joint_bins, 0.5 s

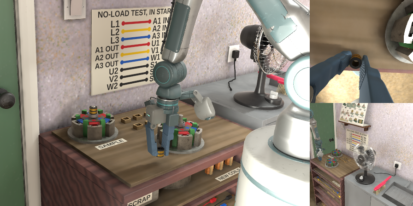R joints -2 39 130 -1 11 -154, 435 17 54, 1 0 -100, -39 -92 0, 25. Torso joints 304. Camera -204 929 604, 56 -75 -34, -79 -61 6

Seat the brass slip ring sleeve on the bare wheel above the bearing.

174 100 111 130 173 112 0 128
